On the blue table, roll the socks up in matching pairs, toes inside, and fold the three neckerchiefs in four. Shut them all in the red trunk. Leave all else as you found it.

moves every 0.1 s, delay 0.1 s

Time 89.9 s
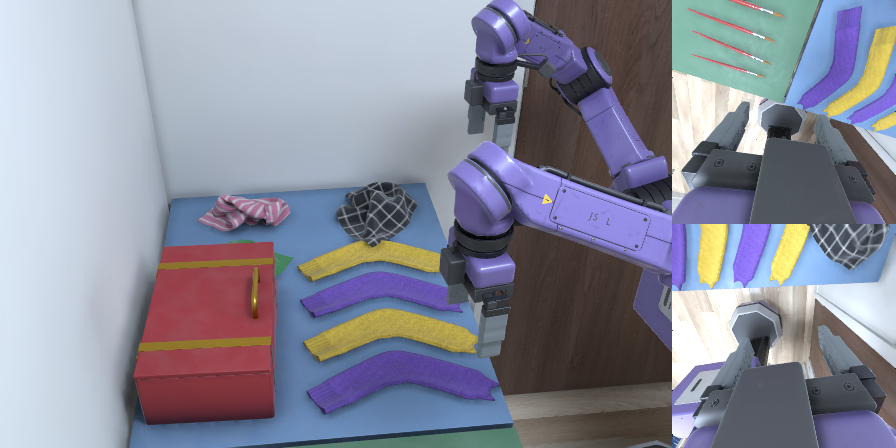C535 R566658539500600500477500597094e620647586 L542664427500600500477500597094e619642417

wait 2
Le502495499
hold
R500501500e497499504 Le506486498
Re497499506 L500501500e507481498
Re496498507 Le509476497
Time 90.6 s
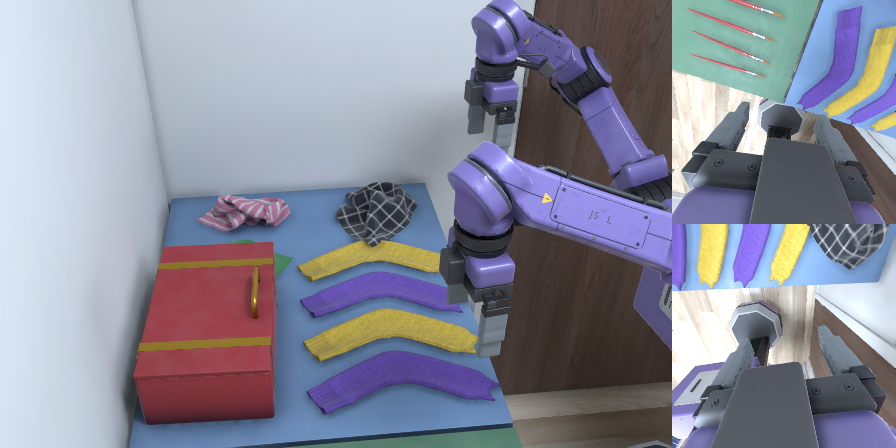C535 R566659539500600500477500597094e620646587 L542664428500600500477500597094e620639416

Re495498508 Le509474497
Re495497508 Le508473497
Re495496509 Le508471498
Re495495509 Le508469498
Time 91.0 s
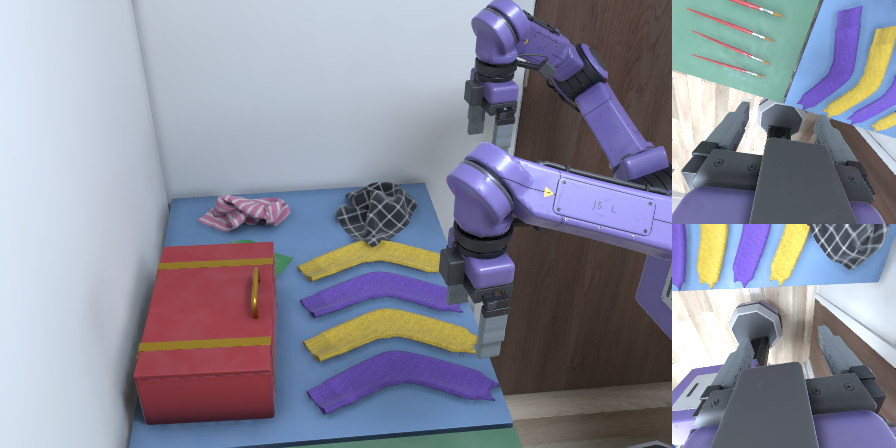C535 R566659539500600500477500597094e618645590 L542664427500600500477500597094e622630415

Re495495509 Le507468498
Re495494509 Le506467498
Re496494509 Le505467498
Re497493509 Le504467499
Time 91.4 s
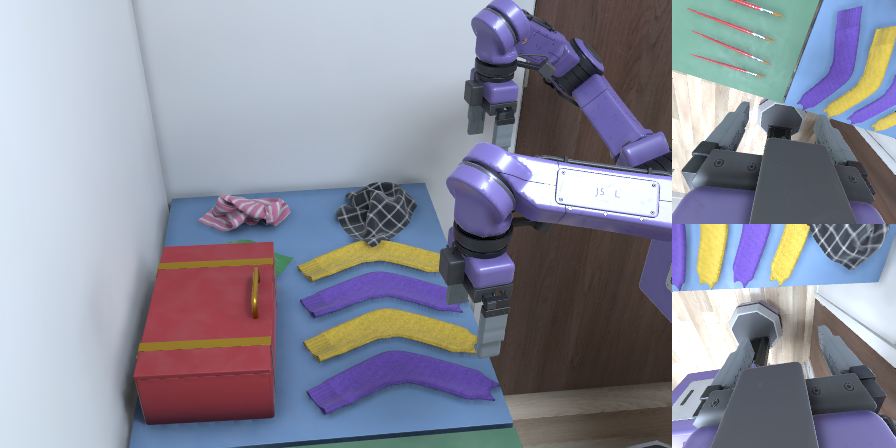C535 R566659539500600500477500597094e617643593 L542664427500600500477500597094e624620415

Re498492508 Le503468499
Re498491508 Le502469499
Re499491507 Le501470499
Re500490507 Le501471500
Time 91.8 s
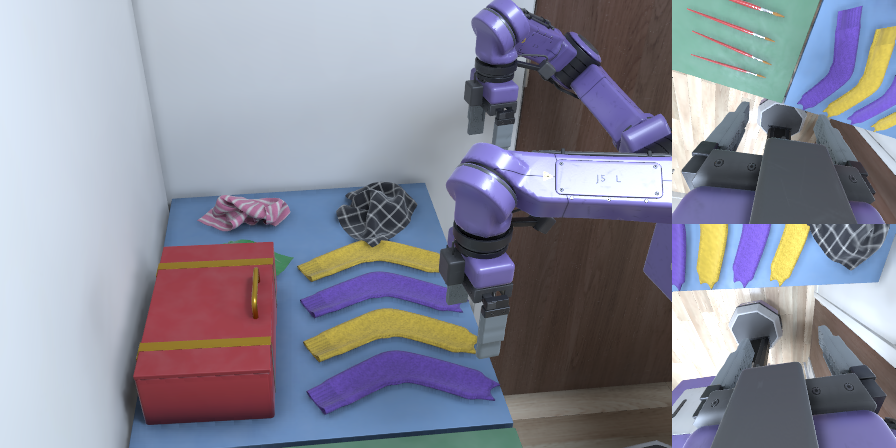C535 R566659539500600500477500597094e616641595 L542664428500600500477500597094e625610414

Re501489506 Le500472500
Re501489506 Le499473500
Re501489506 Le498473500
Re502488505 Le498473500
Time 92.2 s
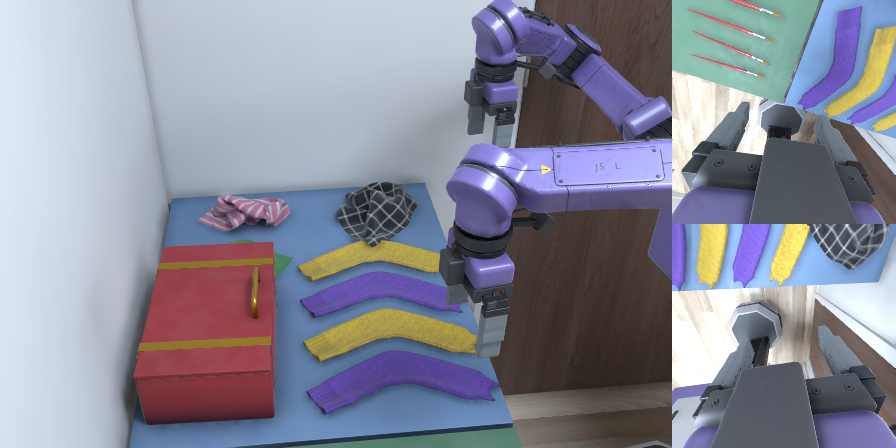C535 R566659539500600500477500597094e616637597 L542664427500600500477500597094e625602414

Re503487505 Le497473500
Re503486504 Le497475500
Re503487504 Le497478500
Re503489503 Le497482501
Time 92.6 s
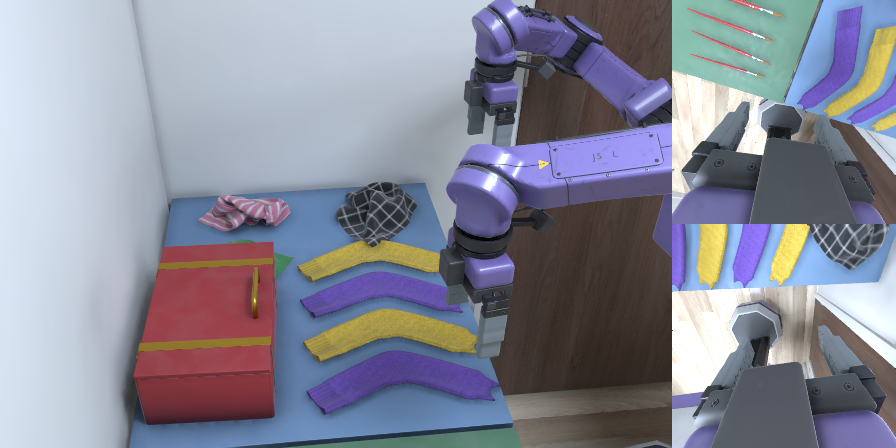C535 R566659539500600500477500597094e617633599 L542664427500600500477500597094e623594414

Re502490502 L500499500e498485501
R500499499e502492502 Le498487501
Re501493501
hold
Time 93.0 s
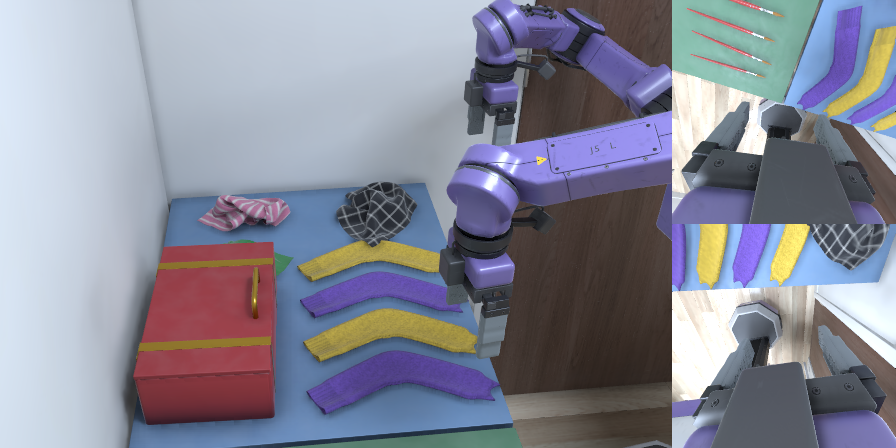C535 R566659539500600500477500597094e618631599 L542664428500600500477500597094e623590415

R501498500e501496501 Le499494500
hold
hold
R500500500
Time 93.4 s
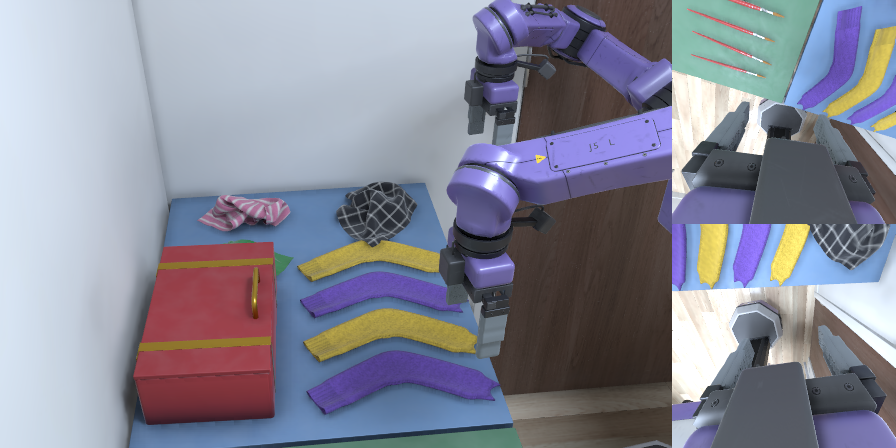C535 R566658539500600500477500597094e618629599 L542664427500600500477500597094e622588415

hold
hold
hold
R503505488500493500495 L499504504500505502495
R506511477500486500490 L498508509501509504490
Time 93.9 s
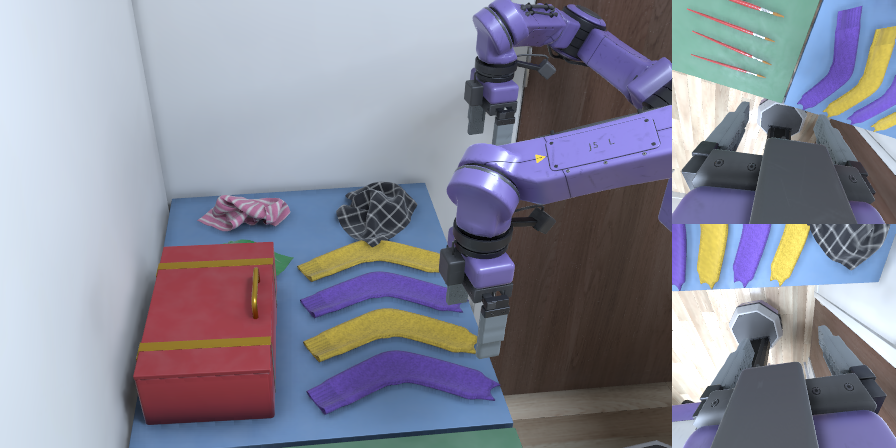C535 R566659539500600500477500597094e618629600 L542664427500600500478500597094e622588415

R508515467500481500500 L496513513501513505500
R508517464500479500495 L495514514502515506495
R508518463500478500500 L495515514502515506500
R509518463500477500495 L495515515502515506495
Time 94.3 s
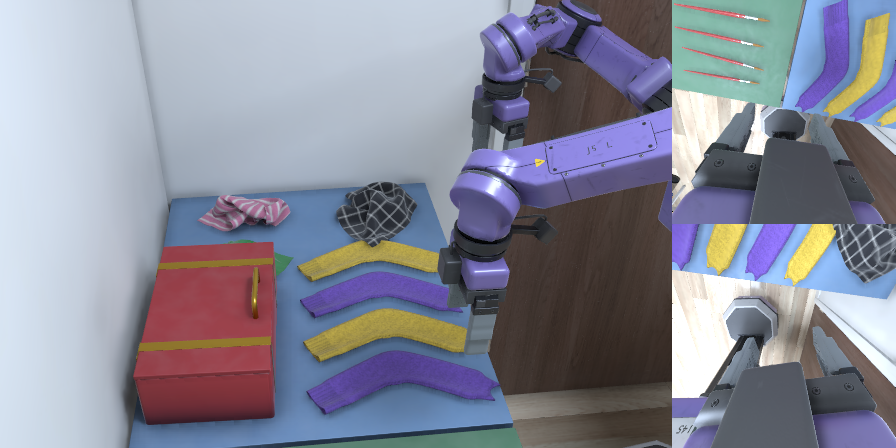C535 R569664527500600500456500590079e613625597 L541669432494600502493498600079e622588415

R509518463500477500500 L496515515501515506500
R509518463500477500495 L496514515501516506495
R509518463499478500500 L495514515501515506500
R509518463499478500496 L495515515502515506496
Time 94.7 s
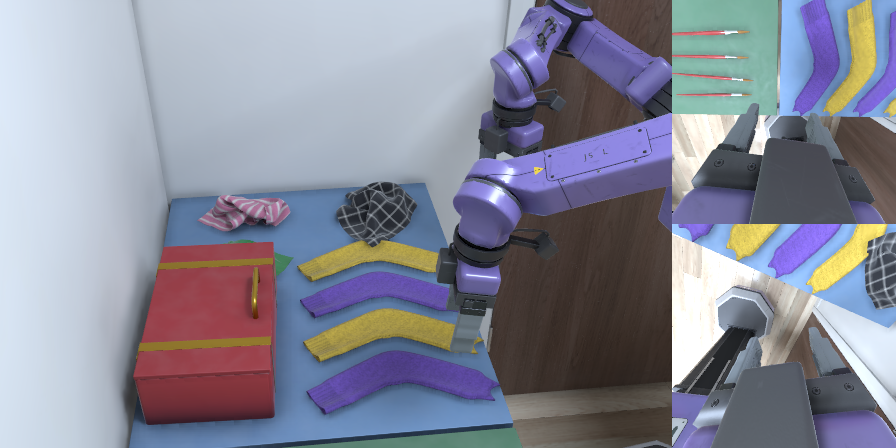C535 R571670516500600501435500576069e606621591 L539673437488599505510497599069e622589415

R509518463499478500500e475495478 L495515515502515506500
R509518463500478500495 L496515515502515506495
R509518463500477500500 L496514515502515506500
R508518462499477500495 L496514515502515506495
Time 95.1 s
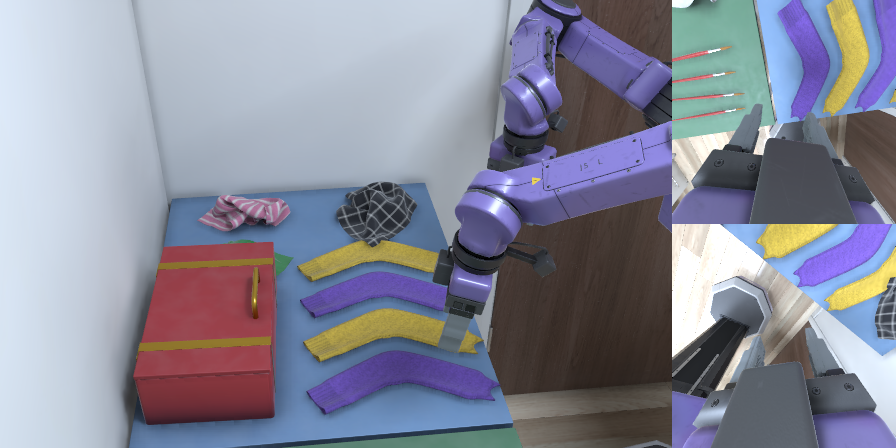C535 R574676504500600501418500557060e598618584 L538678442483598509527496596060e620590414

R509518462499478500500 L495514515501515506500
R509518463499478500495 L495515515501515506495
R509518463499478500500 L496515516501516505500
R508518463499478500495e475506466 L496515516502516505495
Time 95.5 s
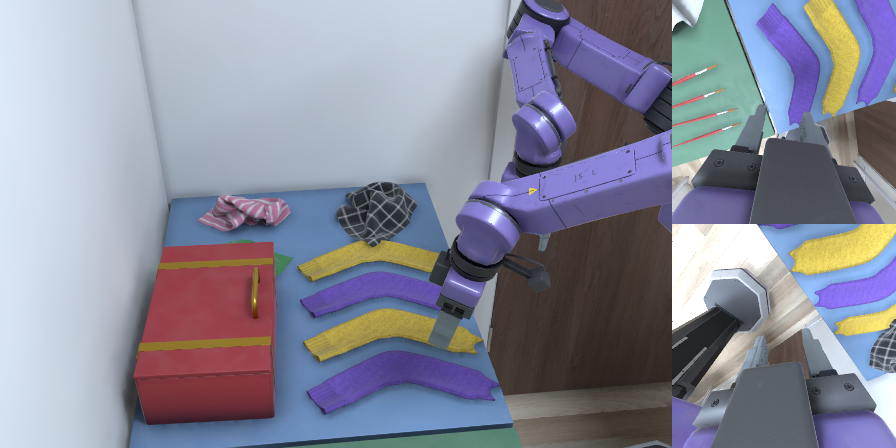C535 R577682492500600501407500536050e590617574 L536683446479597514543497590050e618592413

R508518463500478500500 L496514515502515506500
R508518463500477500495 L496514515502515506495
R509518463500477500500 L496514515501515506500
R509517464499479500500 L496514515501514506500
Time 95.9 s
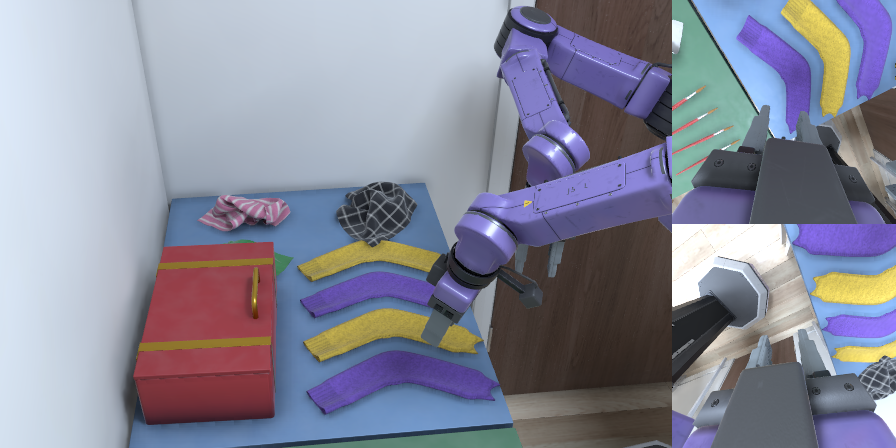C535 R580687480500600501401500511040e583619563 L535688451476595519558498582040e616595411

R506513474499485500500 L497510511501510504500
L498505506501506503500
hold
hold
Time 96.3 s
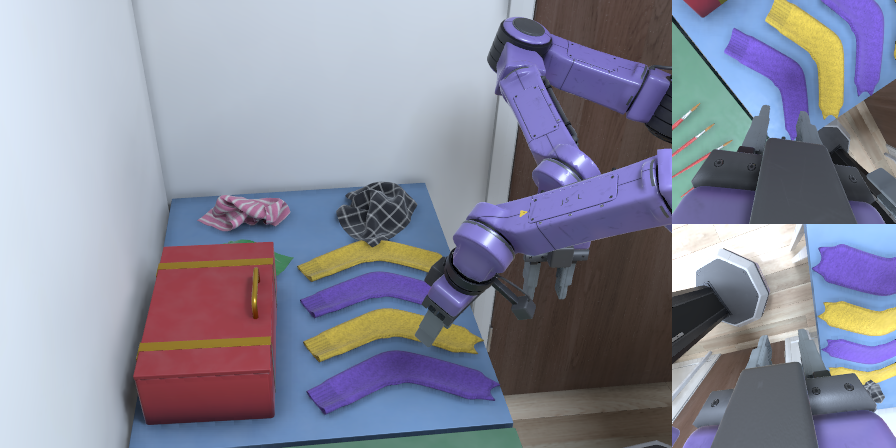C535 R581691474500600500400500498040e579620556 L534690454474594522565500576040e614597410

L501500501
hold
B503500496
B514500484
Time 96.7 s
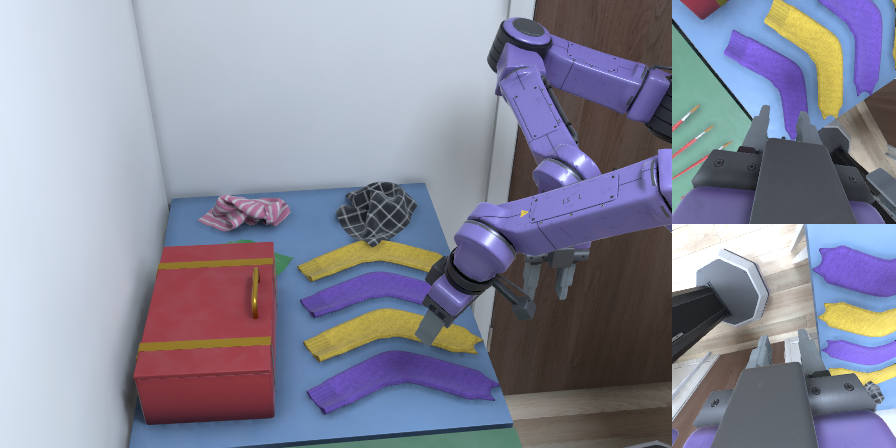C535 R581691474500600500400500498040e579620556 L534690454474594523565500576040e614597410

B528499466
R497501501500500500500 L496502501500500499500 B542498449
B551497438
L497502503 B556497433
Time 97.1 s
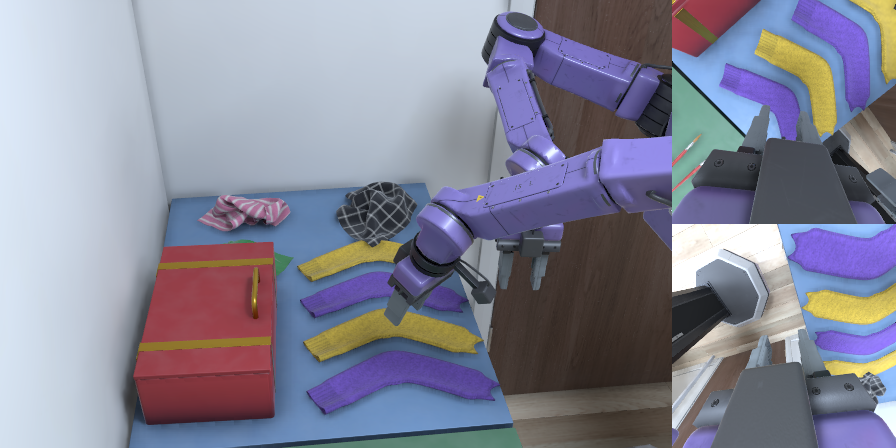C535 R566691484500600500401500511040e575620566 L517690471477594526575500566040e590597417

B556497433
B551497438
B542498447
B530498463
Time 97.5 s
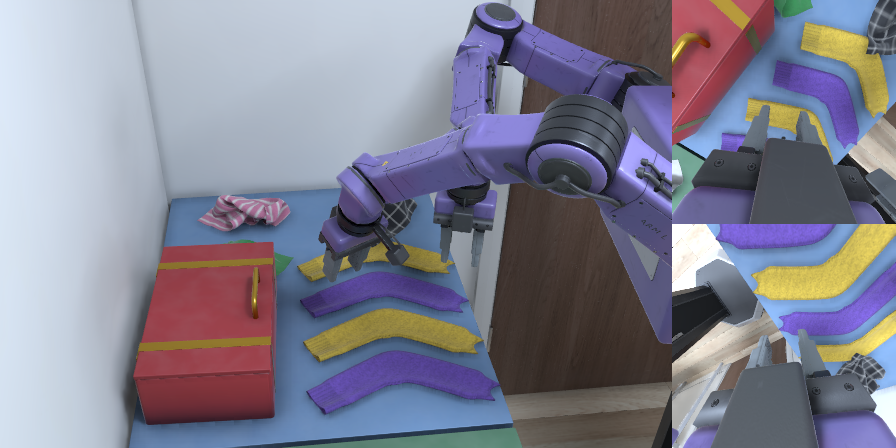C535 R547691501500600500404500529040e572620580 L497691498483594529586500552040e560598430

L502498498 B516499482
hold
R503498497 L503497496
L502498497
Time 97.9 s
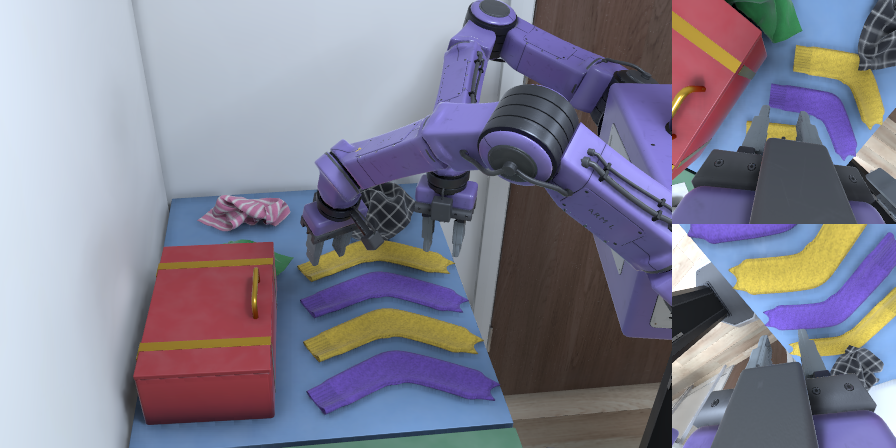C535 R545691504500600500405500532040e571620582 L494690502483594530587500549040e554597433

hold
hold
hold
hold
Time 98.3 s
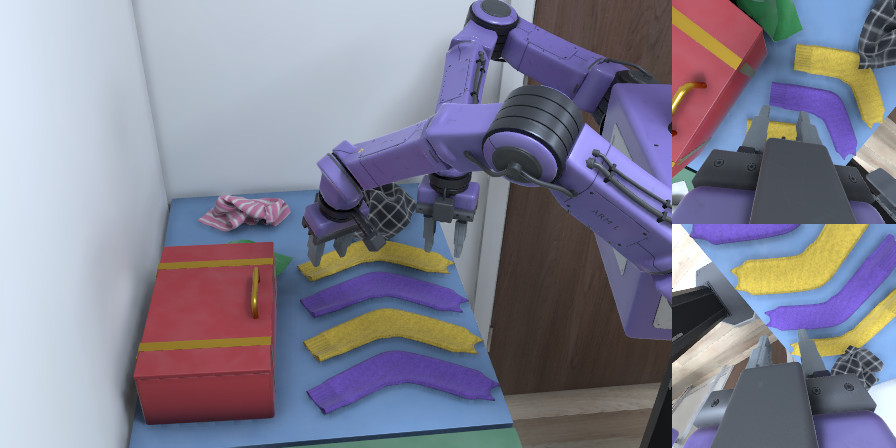C535 R544691504500600500405500532040e571620582 L494690502484594530587500549040e554597433

R500516503500501500500 L501515503497501499500
R499533507500503500500 L500533508494502497500
R497548511500504500500e497525505 L499548512492502496500
R497552513500504500500e498530507 L498553514491502495500
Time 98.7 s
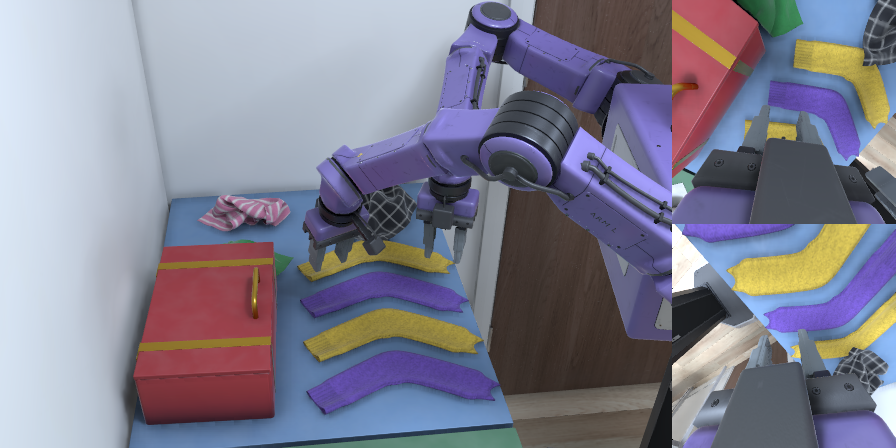C535 R545696505500600500406500534040e571622583 L494696503485595527588500548040e553600435

R497553513500504500500 L499553514491502495500
R499550511500504501500 L501550512491502496500
R500537508500503501500 L501536508494502497500e494537517
L501520505e496522508
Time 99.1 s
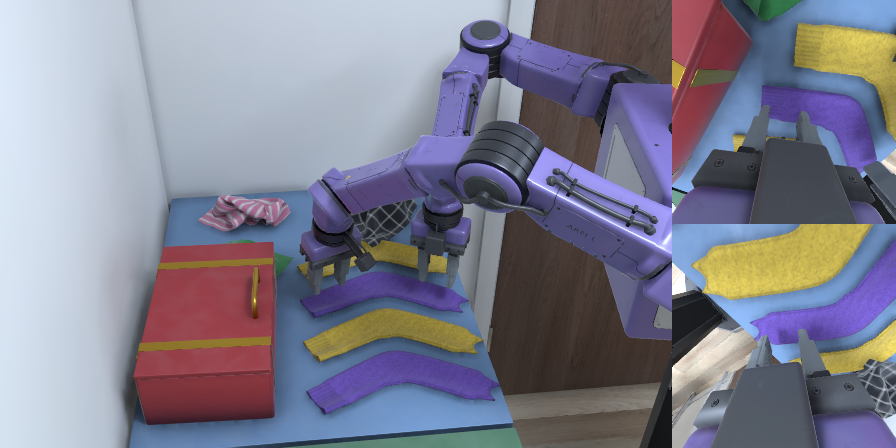C535 R544714509500600500408500538040e570633584 L494714507492598517589500546040e549617447

hold
hold
R500500500
hold
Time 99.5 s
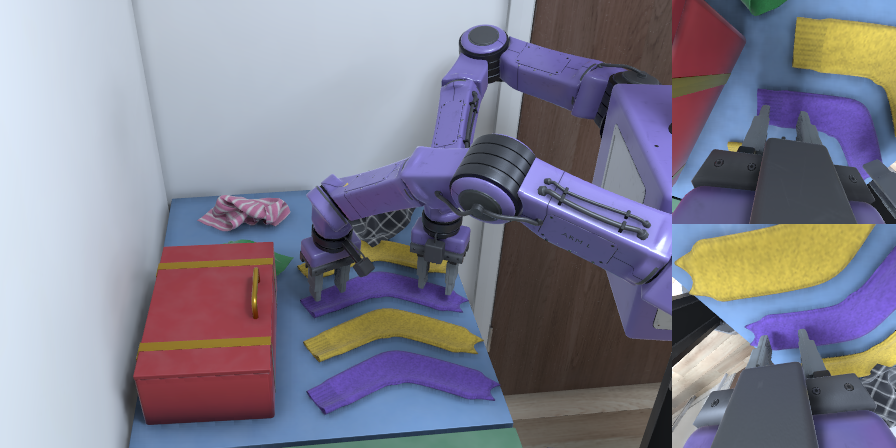C535 R544716510499600500408499539040e570634585 L494716508492598516589500545040e549620447

R499501500 L500501500
R500503500 L500503500
R500504499 L500505500e497505498
R500505500 L500506500e496507496
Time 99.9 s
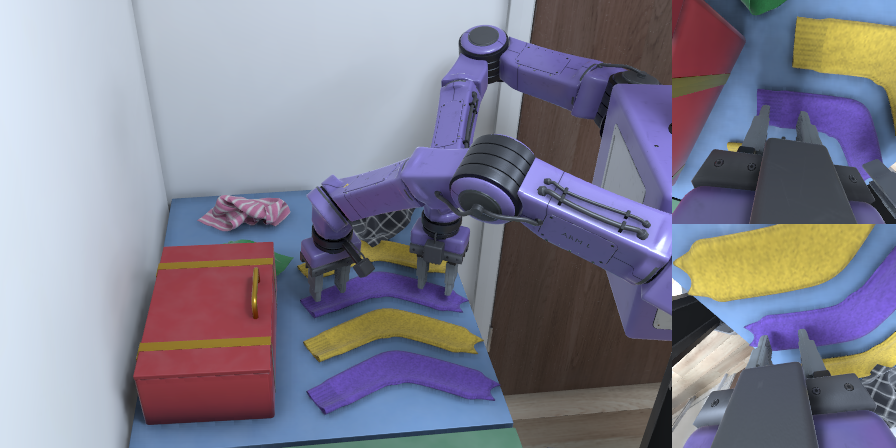C535 R544717510499600500408499539040e570634585 L494716508492598516589500545040e548620447

R500506500 L500506500e496507497
R500506500 L499506500e497506498
R500506500 L500505500e498505500
R500506500 L500505500
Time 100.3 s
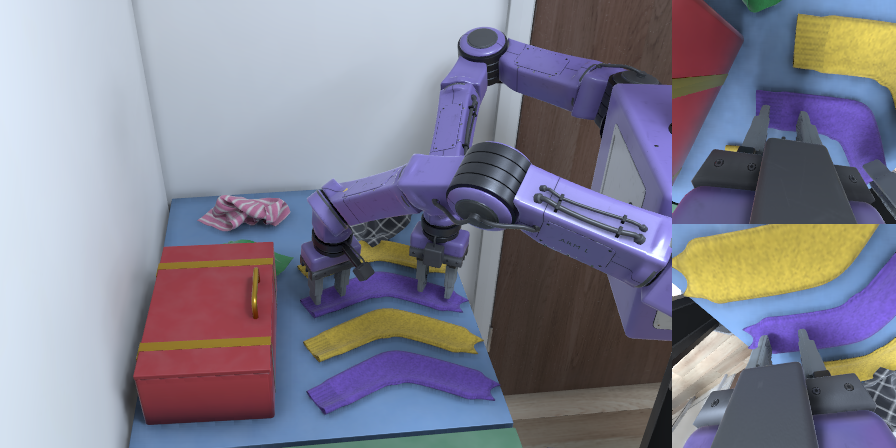C535 R543719510499600500408499539040e570635584 L493718508492598516589500545040e547622446

R501506500 L500505500
R500505500 L500506500
R500505500 L500506500
R500506500 L500506500
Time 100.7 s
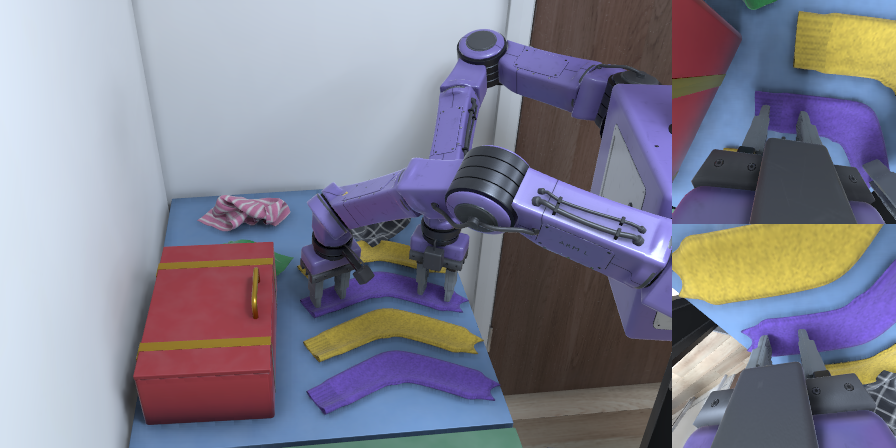C535 R543721510500600500408499539040e570636584 L493720508492598516589500545040e547624446

R500506499 L500506499
R500506499 L500506499
R500506500 L500506500
R500506500 L500506500
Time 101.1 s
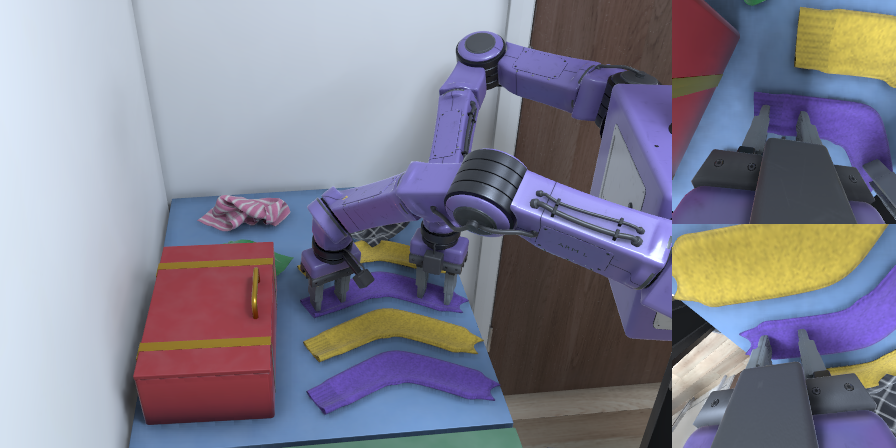C535 R543722510499600500408499539040e569637584 L493722508492598516589500545040e547625446

R500500500 L500500500
hold
hold
hold
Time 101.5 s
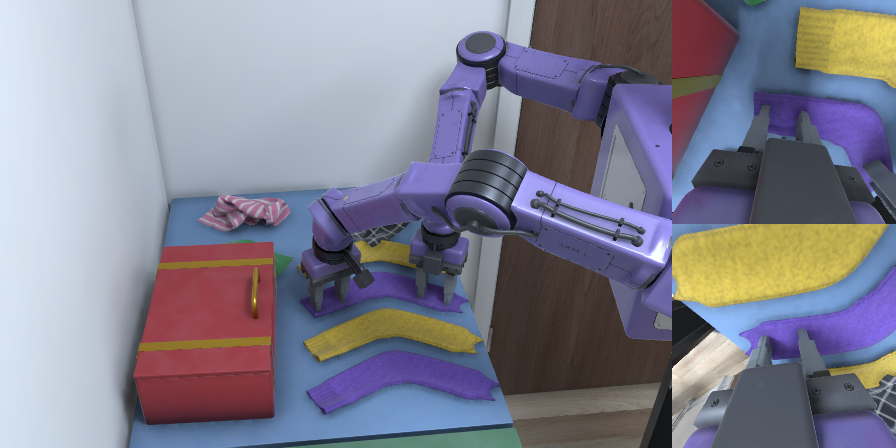C535 R543722510500600500408500539040e569637584 L493722508492598516589500545040e547625447

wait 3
R500501500 L500501500
R500502500 L500502500
hold
R500502500500500500492 L500503500500500500492
hold
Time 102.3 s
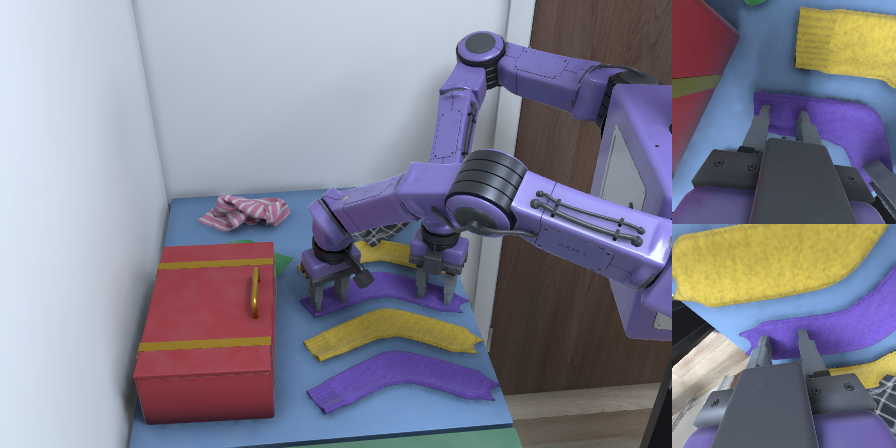C535 R543722510499600500408499539040e569637584 L493722508492598516589500545038e547625447

R500503500
hold
R500503500500500499495 L500503500500500500495
hold
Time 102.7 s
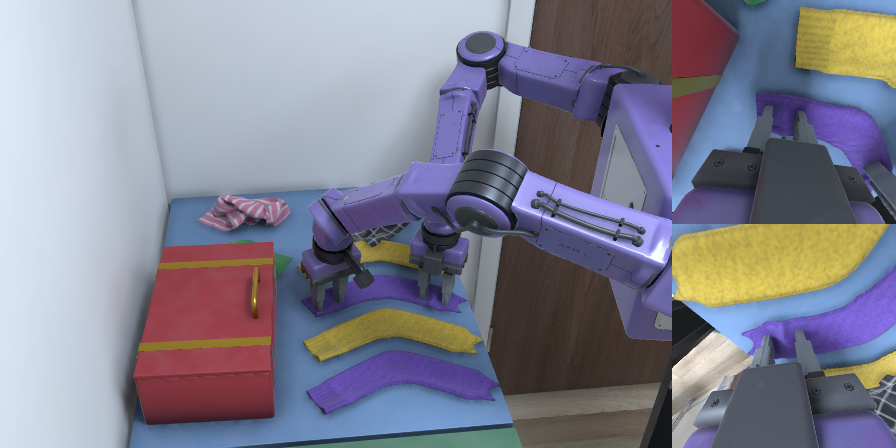C535 R543722510499600500408499539032e569637584 L493722508492598516589500545032e547625447

R500502501500500500494 L500504500500500500494
hold
R500503501500500500493 L500503500500500500493
hold
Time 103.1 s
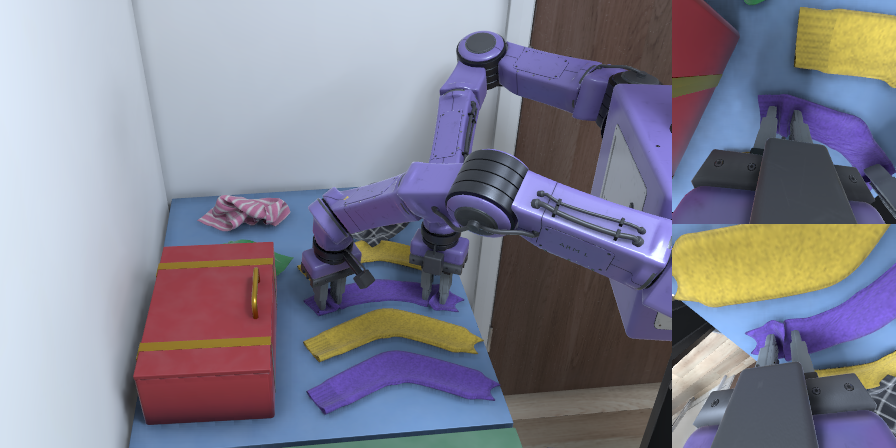C535 R544722510499600500408499539015e569637584 L494722508492598516589500545016e547625447

R500503500500500499495 L499504500499500500495
hold
R500503500500500500496 L499503500500500500496
hold
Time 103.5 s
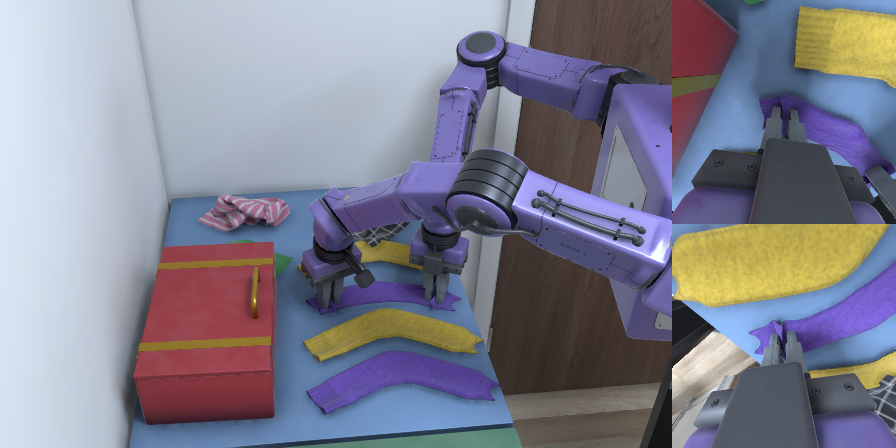C535 R543722510499600500408500539011e569637584 L494722508492598515589500545012e547625447

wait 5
L499504500
hold
L499503500
hold
hold
hold
hold
L499504500
hold
L499503500
hold
hold
hold
L499504500
hold
L499503500
hold
R500504500
hold
R500503500 L499504500
hold
L499503500
hold
hold
L499504500
hold
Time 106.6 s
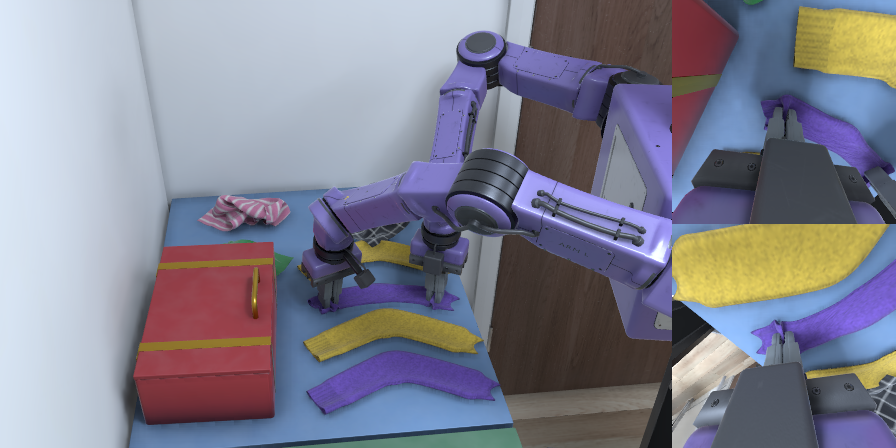C535 R543722510499600500408499539005e569636584 L494722508492598516589500545007e547625447

L499503500
hold
hold
hold
L499504500
hold
L499503500
hold
hold
L499504500
hold
L499503500
hold
hold
hold
L499504500
hold
L499503500
hold
hold
R501504501 L499504500
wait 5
R496495502 L502495502
R493486504500501498500 L505487503
R489478506 L508479505499500500500
R489472505500501498495 L509474505499500500495
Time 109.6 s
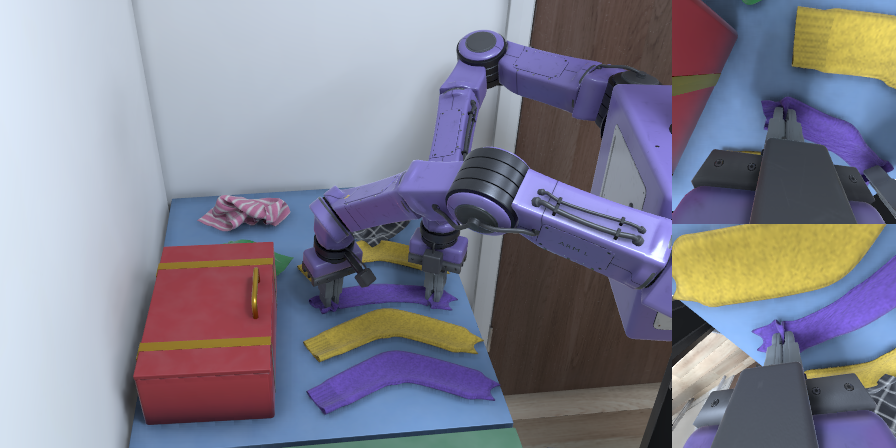C535 R543721510499600500408500539005e570636584 L494721508492598516589500545006e547623447

R492472501e502486500 L508474501
R496474496e500489498 L505475497
R499476492 L502477492
R500477490 L501477490
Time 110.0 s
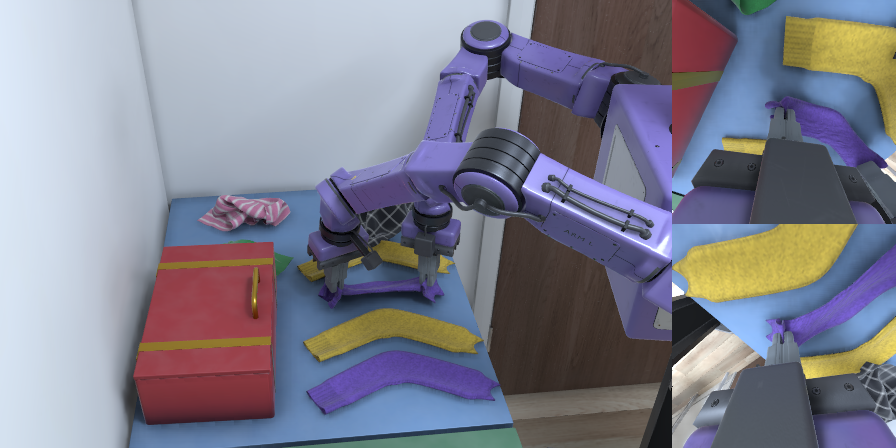C535 R540712511501600500408501540003e570630584 L497712509492599515589500545003e550615446

R501476489 L501476489
R501478489 L502477490
R501484492 L501483493
R500491496 L501491496
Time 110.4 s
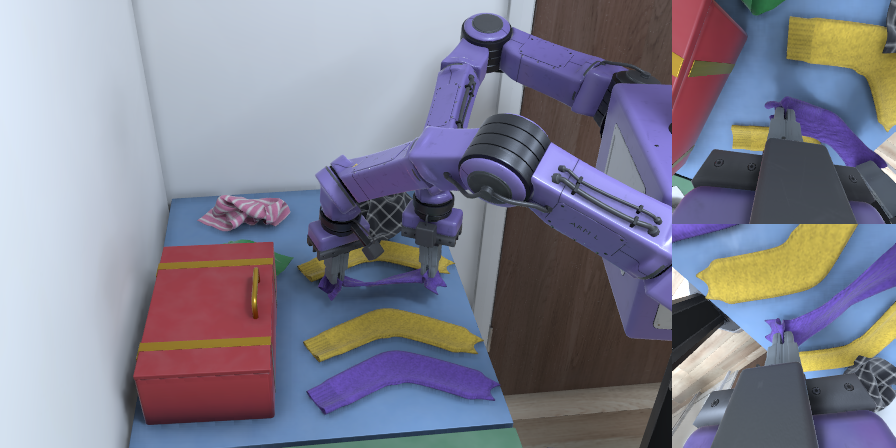C535 R540704507501600500408501540003e570626582 L497704506492599515589500545003e551609442

hold
R500499500
hold
hold
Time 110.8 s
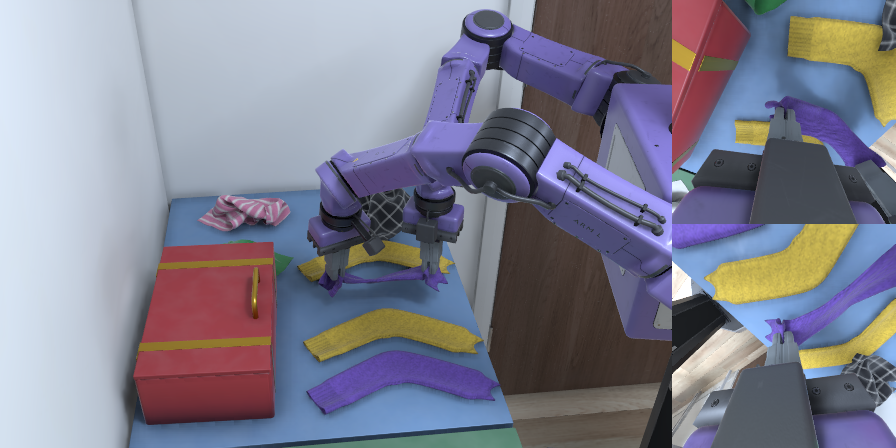C535 R540703507501600500408501540003e570625582 L497703505492599515589500545003e551608442

R501501490 L501501489
R502502480e488502483 L502502478500499500500
R502502471501499500500e484501478 L502502468
R503502467 L502502464
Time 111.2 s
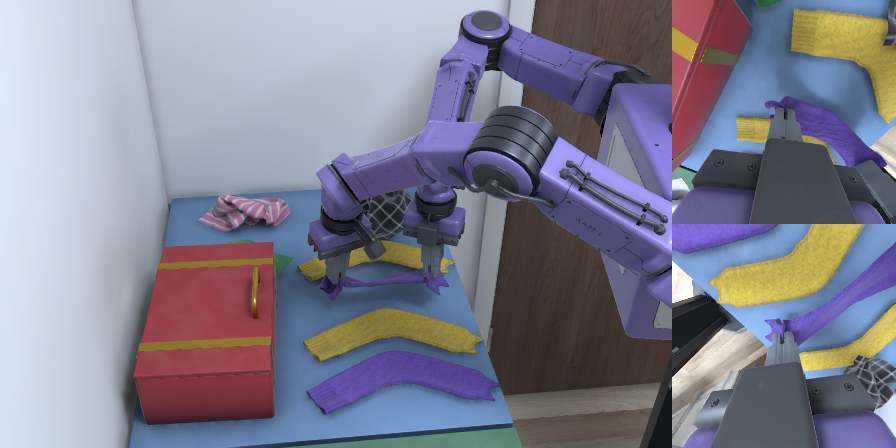C535 R540703502501600500408501540003e567625578 L498703500492599515589500546003e551606439

R503502467 L503502463500499500500
R503502467 L503502464500499500500
R503502468 L504502464500498499500
R503502467499499501500e487503473 L503502464
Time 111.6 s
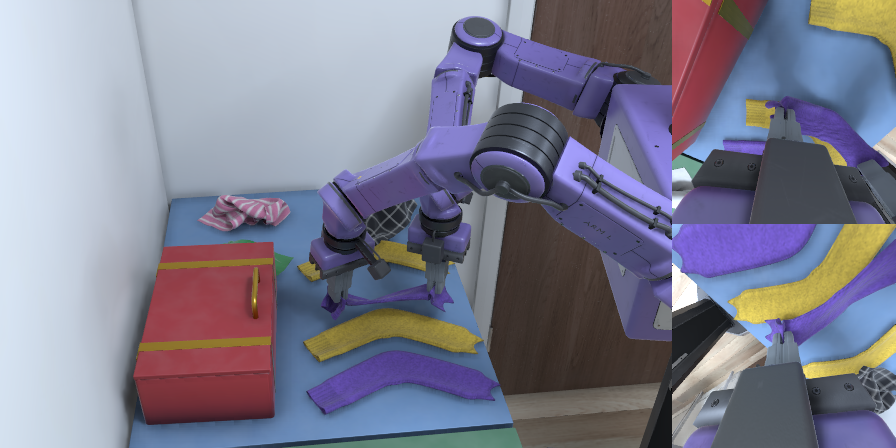C535 R541704492501600501408501539003e562625569 L498704489492598515588500547003e551602431

R503502467 L503502463
R503502467 L503502464500498500500
R502502467 L504502464
R503502468 L504502464
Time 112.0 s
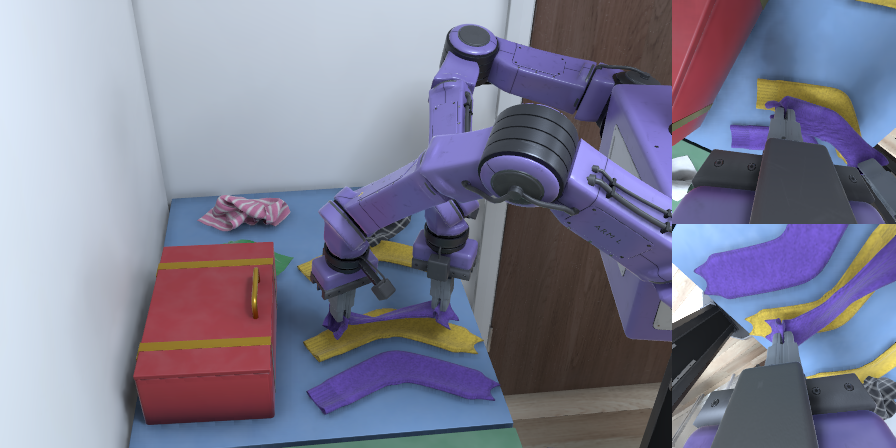C535 R542705481501600501408500538003e558625560 L499705477492599515587500549003e552598424

R503502467e491504470 L503502464500499500500
R503503468 L503503465
R502507473 L502507471500499500500
R502511479 L502511478
